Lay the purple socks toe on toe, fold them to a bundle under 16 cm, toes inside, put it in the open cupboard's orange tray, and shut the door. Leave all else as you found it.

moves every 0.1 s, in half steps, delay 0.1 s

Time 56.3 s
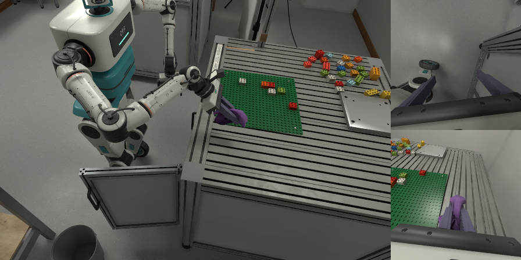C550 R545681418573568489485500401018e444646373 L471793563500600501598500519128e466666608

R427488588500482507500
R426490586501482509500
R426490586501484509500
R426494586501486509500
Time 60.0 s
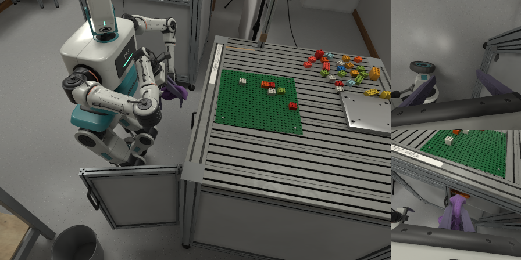C550 R491712476559580504507500400018e465661400 L471824563500600501598500519128e466696607

R500536500e500536500 L500536500e500536500
R500536500e500536500 L500536500e500536500
R500536500e500536500 L500536500e500536500
R500532500e500534500 L500532500e501534502
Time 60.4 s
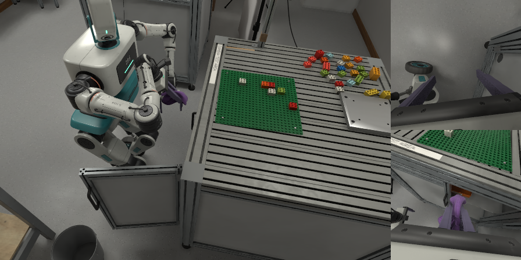C550 R491721476559580504507500400018e465670400 L471833563500600501598500519128e466704607

R500536500e500536500 L500536500e501538502
R500540500e500542500 L500542500e500542500
R500540500e500540500 L498540501e500540500
R498534501e500536500 L500534500e500536503
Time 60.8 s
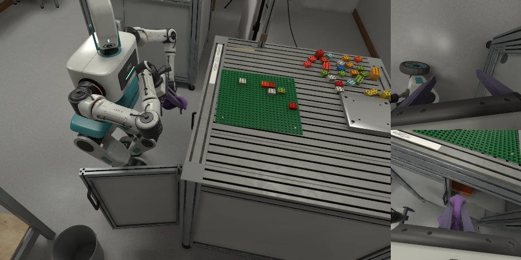C550 R491728476559580504507500400018e465678400 L471840563500600501598500519128e467713607

R498526501e500532500 L500526500e497532507
R500516500e500522500 L500516500e498522504
Re499508498
R501502502 L502502499
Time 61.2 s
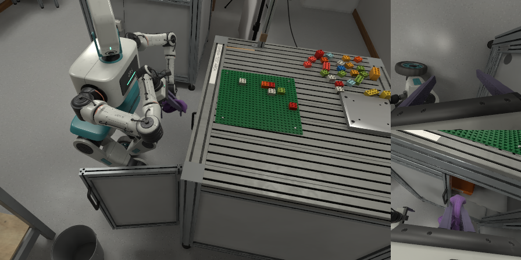C550 R491732476559580504507500400018e465683400 L471844563500600501598500519128e466717608

hold
hold
hold
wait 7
R506528491499508496500
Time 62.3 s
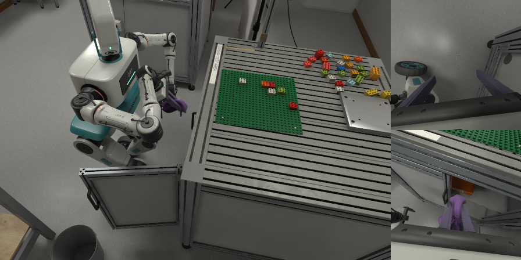C550 R491733476560580504506500400018e465683400 L471844563500600501598500519128e466717608

R512558479500518490500
R518578473501522487500
R520588469500524486500
R521592468499526484500
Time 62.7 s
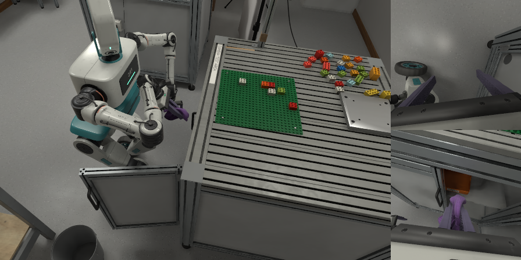C550 R495751470567574492488500401018e466692402 L471844563500600501598500519128e466717608

R521592468499524484500
R520592466496520483500
R519588467496516483500
R516574474497510485500
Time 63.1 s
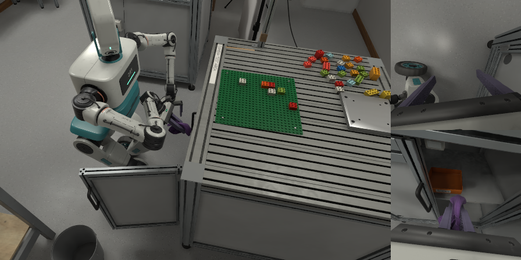C550 R500771463574564480474500403018e466705406 L471844563500600501598500519128e466717608

R512556482498504490500
R506530491499502496500
hold
hold
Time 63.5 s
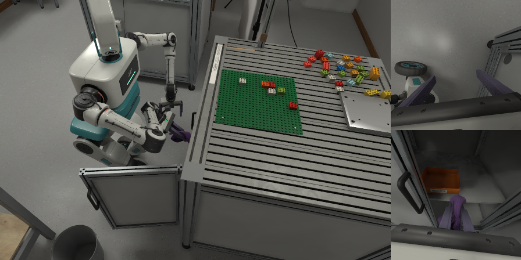C550 R501777461576561479473500404018e466710406 L471844563500600501598500519128e466717608

R500500500500502500500
hold
hold
hold
R529506499498494494500
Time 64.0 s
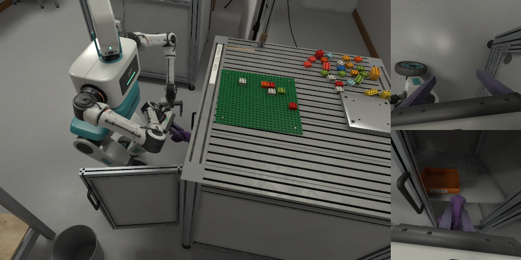C550 R501777461576561479473500404018e466710407 L471844563500600501598500519128e466717608

R560514499497486485500
R579520498497480482500
R588522500498478480500
R595520500497476478500
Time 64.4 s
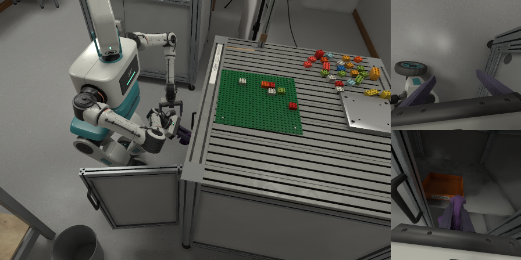C550 R518781461586550488486500401018e465709405 L471844563500600501598500519128e466717608

R599516502500474478500e486516476
R602512502501472480500e476530466
R599508502501472480500e481526477
R597500503502470482500
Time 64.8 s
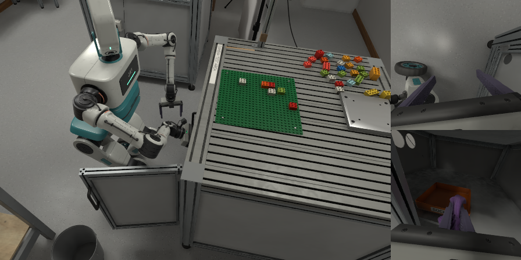C550 R540784462593535504505500400017e462714401 L471844563500600501598500519128e466717608

R599494506503470483500
R599496506502472489500e495518503
R595504507501474494500
R587524505500476503500
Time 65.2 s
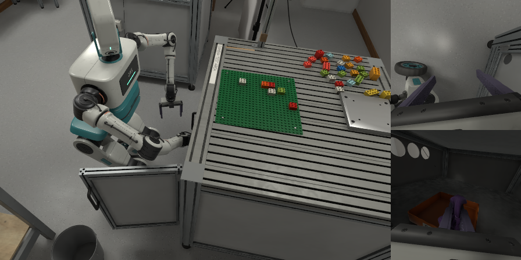C550 R562783463593526524525500403017e462717403 L471844563500600501598500519128e466718608

R575546509498480511500
R545556505494490516500
R519558503493496517500
R507556503494498516500
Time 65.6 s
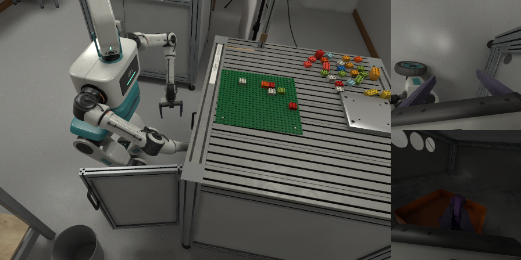C550 R574794464588537531533500406017e463723414 L471844563500600501598500519128e466718608

R501554502496500512500
R500550503495498511500
R498546501495498511540
R499530498497500507540
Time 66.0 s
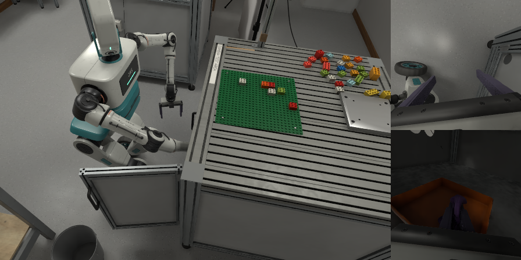C550 R574806464584546530534500406017e461730422 L471844563500600501598500519128e466718608

R499512498500500503540
R498504501500498500540
R498500501500498500540
R500500500500500500540
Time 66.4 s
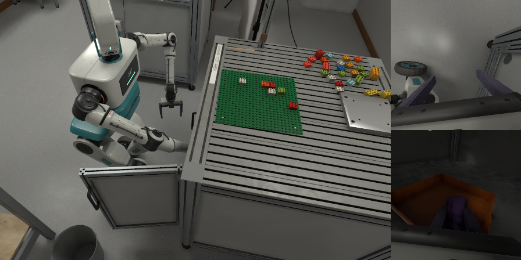C550 R574808464583546530534500406057e461731423 L471844563500600501598500519128e466718608

R502498499500500500535
hold
R500494500500500497500
R496470501503500493500
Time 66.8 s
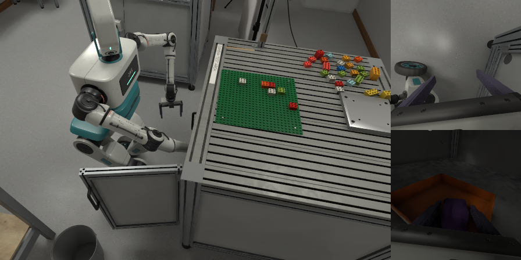C550 R573806464584545531534500406092e461731423 L471844563500600501598500519128e466718608

R490442497504500488500
R486420490505502482500e508448431
R481412491506504481500e503448434
R472438488506512491500e503454452
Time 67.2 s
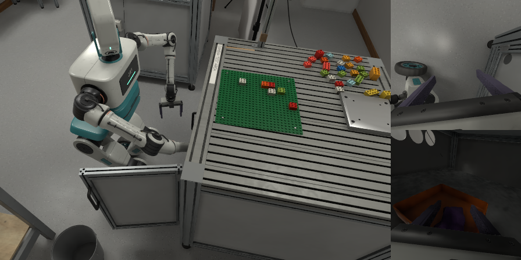C550 R571791463589535530532499405092e463721409 L471844563500600501598500519128e466717608

R457474484501522504500
R436496479498526511500
R417506472496526515500
R409508471497526517500
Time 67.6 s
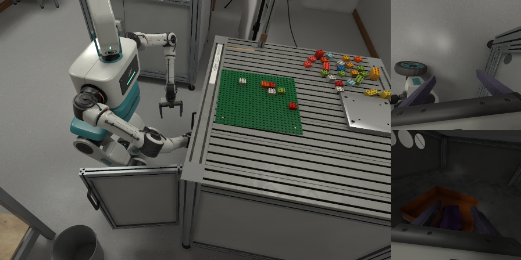C550 R557788458590541513514500401092e463712402 L471844563500600501598500519128e466717608

R407504472499524516500
R407502475500524514500e492488479
R410502475502524513500e494492485
R422502479501520512500
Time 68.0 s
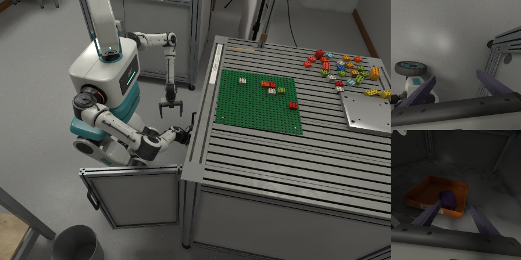C550 R536789451586551497496500400092e461709396 L471844563500600501598500519128e466717608

R441500482500516507500
R470500492501510504500
hold
R501500502
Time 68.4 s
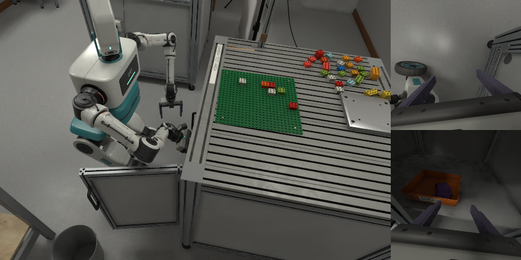C550 R528789449583555490489500401092e460709394 L471844563500600501598500519128e466717608

hold
hold
hold
B496500498
B485500492
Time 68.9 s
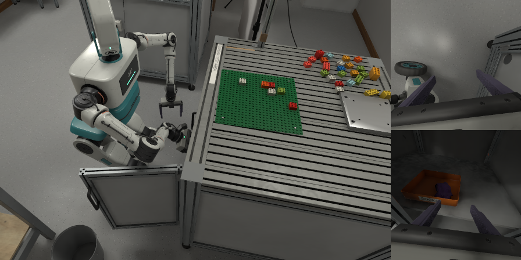C550 R527789449583555490488500401092e459709395 L471844563500600501598500519128e466717608

B470500484
B456501477
B448502472
R499498498 B446502471
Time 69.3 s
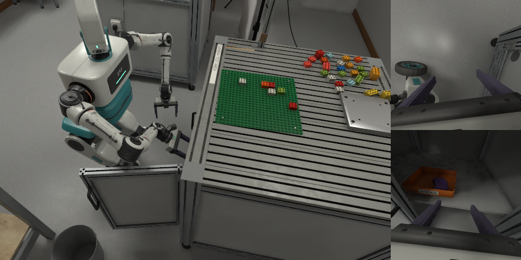C550 R507789445582555485482500402092e436709395 L458844562500600501599500512128e456717607

B450501474
B460500479
B473500485
R503504500 B489500493
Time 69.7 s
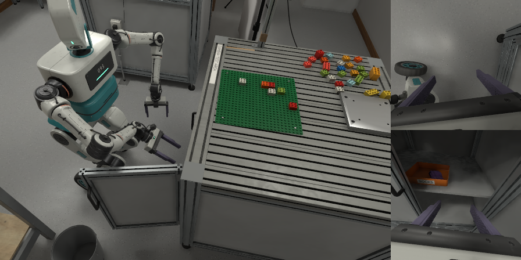C550 R484789441581555479475500403092e411709397 L444844562500600501600500505128e446717607

hold
hold
hold
R498498501
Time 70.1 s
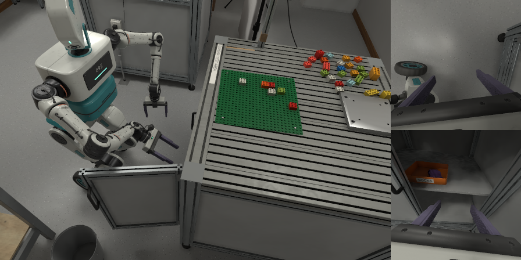C550 R485789441581555479475500403092e411709397 L445844562500600501600500505128e446717607

hold
hold
R486474480502508506460
R470448457505516511460
R461432444505522514460
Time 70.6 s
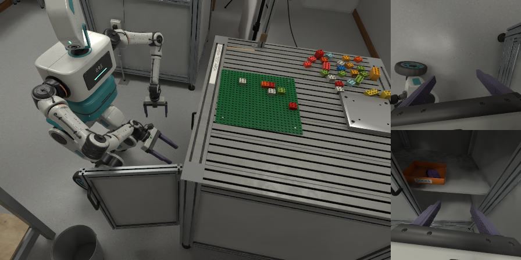C550 R482783437577559476469501405092e409704393 L445844562500600501600500505128e446717607

R456426440506524515500
R453422440506524515460
R453420440506522515460
R453420443507520517460
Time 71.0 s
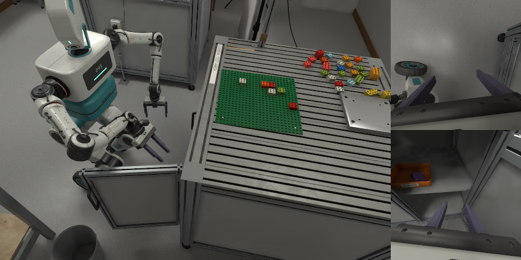C550 R472766424565568467454501411052e400691383 L445844562500600501600500505128e446717607

R451420444507518517460
R449418445508514514460e430438463
R449418448508508514478
R447418452508502514500
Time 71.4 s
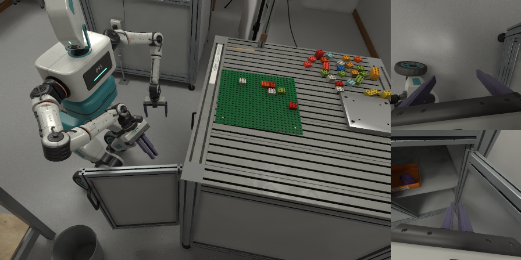C550 R459746411552578466445500416000e384679374 L445844562500600501600500505128e446718607

R446418455506498513500
R444420458506490513500
R441422461506480513500
R443424460505472511500
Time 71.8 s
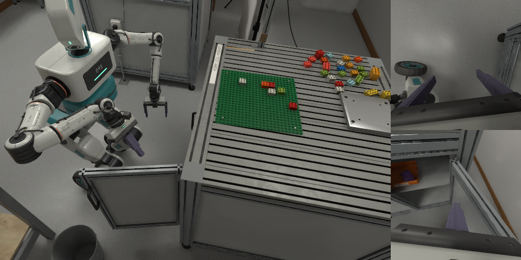C550 R448730403549583474452500412000e361675368 L445844562500600501600500505128e446718607

R445428456504468509500
R452436441503470508500
R461448423502474506500
R476466407502482506500
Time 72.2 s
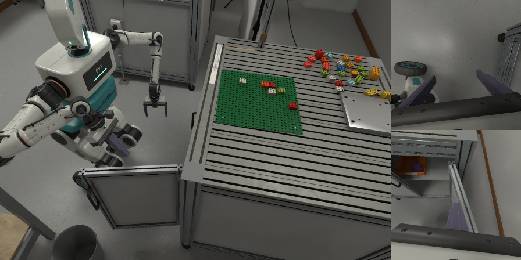C550 R437716390549586487474500404000e340681367 L445844562500600501600500505128e446718607

R492488398501490504500
R500522402
R504550414
R504574443
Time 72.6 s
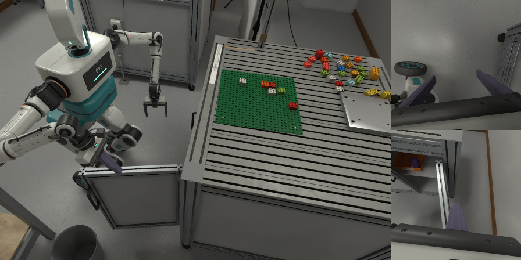C550 R437720369547588490478501402000e335686368 L445844562500600501600500505128e446718607

R502586479
R498570514
R496544539
R497526551
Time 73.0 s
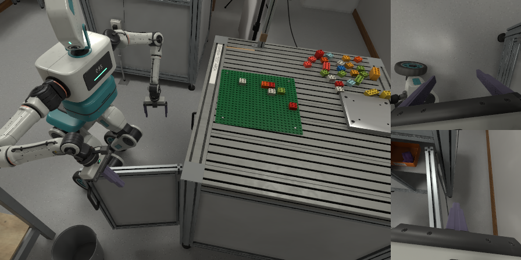C550 R437735370547587490478500402000e331689369 L445844562500600501600500505128e446718607

R497516556498498501500
R497510558501490504500
R497506566503484508500e518488497
R503504574501478509500e528480495
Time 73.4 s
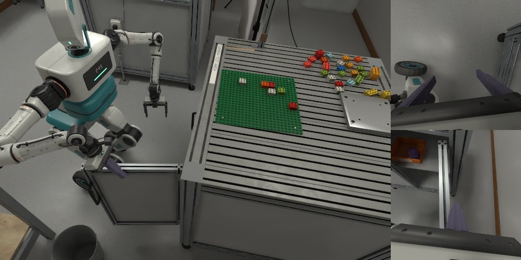C550 R436737383545589492484500401000e333688368 L445844562500600501600500505128e446718607

R509500586500474507500e541474493
R518500595502472506500
R523500596502474506500
R533500592501476504500
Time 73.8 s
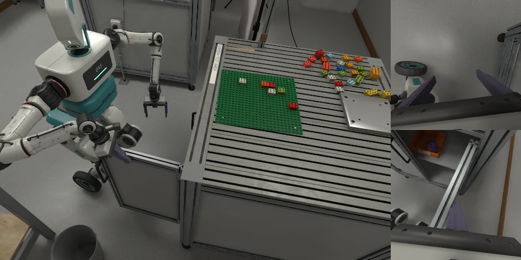C550 R440737406541591502506499400000e345682367 L445844562500600501600500505128e446717607

R542500588500476500500e577468502
R550500585502478496500e577466509
R558498579502482496500e582474513
R566498573503484493500e582486516
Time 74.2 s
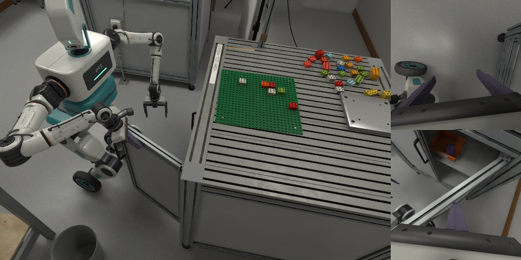C550 R450738422541591508520500402000e364675369 L444844562500600501600500505128e446717607

R573498569505484489500e574490519
R577498561505486487500
R582498555504488485500
R586496543505490482500
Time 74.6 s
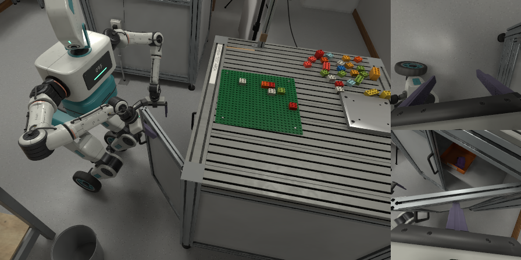C550 R467737436547587516531500405000e381674374 L445844562500600501600500505128e446717607

R585496534506492481500
R579498525506494481500
R573498517506496481500e529512514
R565498509506498481500e519508509
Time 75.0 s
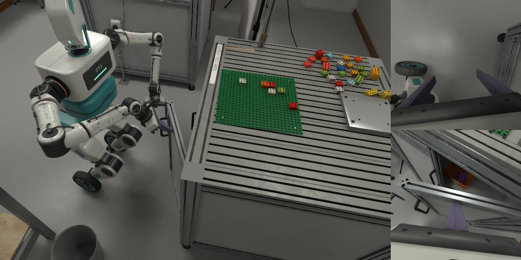C550 R486737443558578523536500407000e390677378 L444844562500600501600500505128e446717607

R556498503506498484500e513514505
R549498500505500487500
R545498498505500487500
R538498498504500488500
